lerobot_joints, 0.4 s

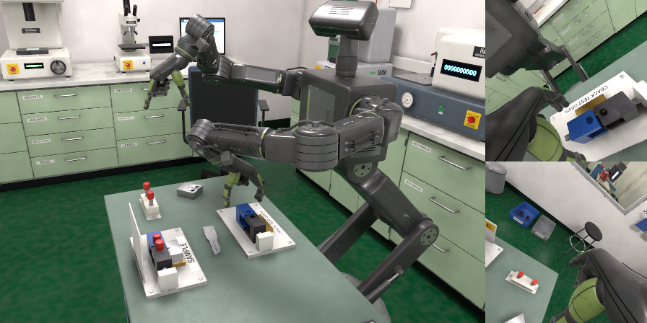R joints 99 17 -62 81 -120 103 -126, 560 -54 308, 0 0 -100, 100 0 0, 72, tips 15 -12 123, 15 105 124, 6 43 75, -10 40 66, -21 39 60. L joints 94 32 -98 87 126 -102 -117, 401 147 81, 0 1 -100, 99 12 0, 80, tips 15 1 124, 24 -94 125, 7 -94 125, -10 -41 62, -22 -40 55. Torso joints 335. Base. Camera 729 1055 611, -31 -86 -40, -94 33 2
{"right_j1.pos": 98.9, "right_j2.pos": 16.5, "right_j3.pos": -61.5, "right_j4.pos": 81.5, "right_j5.pos": -120.3, "right_j6.pos": 103.5, "right_j7.pos": -125.6, "right_grip.pos": 75, "right_thumb_x.pos": 15.1, "right_thumb_y.pos": -12.3, "right_thumb_z.pos": 123.0, "right_index_x.pos": 15.1, "right_index_y.pos": 105.4, "right_index_z.pos": 123.7, "right_middle_x.pos": 6.1, "right_middle_y.pos": 43.3, "right_middle_z.pos": 74.6, "right_ring_x.pos": -9.8, "right_ring_y.pos": 40.0, "right_ring_z.pos": 66.1, "right_little_x.pos": -21.4, "right_little_y.pos": 39.2, "right_little_z.pos": 59.7, "left_j1.pos": 93.7, "left_j2.pos": 31.6, "left_j3.pos": -98.4, "left_j4.pos": 86.9, "left_j5.pos": 125.8, "left_j6.pos": -101.7, "left_j7.pos": -116.7, "left_grip.pos": 83, "left_thumb_x.pos": 15.1, "left_thumb_y.pos": 0.8, "left_thumb_z.pos": 124.4, "left_index_x.pos": 24.1, "left_index_y.pos": -93.7, "left_index_z.pos": 125.5, "left_middle_x.pos": 6.7, "left_middle_y.pos": -94.2, "left_middle_z.pos": 125.4, "left_ring_x.pos": -9.8, "left_ring_y.pos": -40.8, "left_ring_z.pos": 62.0, "left_little_x.pos": -22.0, "left_little_y.pos": -40.2, "left_little_z.pos": 55.2, "t1.pos": 334.9, "forward.pos": 0.0, "left.pos": 0.0, "turn_left.pos": 0.0}

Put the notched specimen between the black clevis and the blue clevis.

{"right_j1.pos": 98.9, "right_j2.pos": 16.5, "right_j3.pos": -61.5, "right_j4.pos": 81.5, "right_j5.pos": -120.3, "right_j6.pos": 103.5, "right_j7.pos": -125.6, "right_grip.pos": 75, "right_thumb_x.pos": 14.9, "right_thumb_y.pos": -12.0, "right_thumb_z.pos": 123.1, "right_index_x.pos": 15.4, "right_index_y.pos": 105.6, "right_index_z.pos": 124.2, "right_middle_x.pos": 6.3, "right_middle_y.pos": 43.9, "right_middle_z.pos": 74.9, "right_ring_x.pos": -10.3, "right_ring_y.pos": 39.9, "right_ring_z.pos": 65.6, "right_little_x.pos": -21.1, "right_little_y.pos": 38.8, "right_little_z.pos": 60.0, "left_j1.pos": 94.6, "left_j2.pos": 33.9, "left_j3.pos": -98.5, "left_j4.pos": 86.7, "left_j5.pos": 130.6, "left_j6.pos": -88.5, "left_j7.pos": -97.3, "left_grip.pos": 84, "left_thumb_x.pos": 15.1, "left_thumb_y.pos": 1.0, "left_thumb_z.pos": 124.4, "left_index_x.pos": 24.1, "left_index_y.pos": -94.3, "left_index_z.pos": 125.4, "left_middle_x.pos": 6.7, "left_middle_y.pos": -95.3, "left_middle_z.pos": 125.2, "left_ring_x.pos": -9.8, "left_ring_y.pos": -41.2, "left_ring_z.pos": 64.9, "left_little_x.pos": -22.0, "left_little_y.pos": -40.1, "left_little_z.pos": 57.9, "t1.pos": 334.7, "forward.pos": 0.0, "left.pos": 0.0, "turn_left.pos": 0.0}
